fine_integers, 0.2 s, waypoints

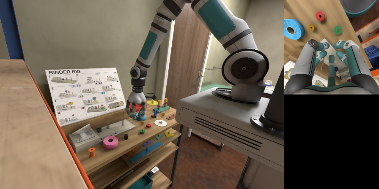R 474 106 101, -1 1 -100, 4 100 1, 30, tips 0 -23 146, 22 -7 146, 13 19 147, -14 19 146, -22 -7 147. Base. Camera -32 563 458, 68 -66 -31, -68 -73 7
47359,10595,10088,-626,-31353,-169,3017,0,-2326,14620,2181,-732,14616,1322,1854,14672,-1381,1868,14646,-2169,-710,14676,0,0,0

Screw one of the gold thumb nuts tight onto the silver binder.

48706,5564,9400,3204,-31243,-68,3039,0,-2335,14620,2194,-726,14612,1359,1896,14668,-1397,1872,14643,-2187,-749,14688,0,4,0
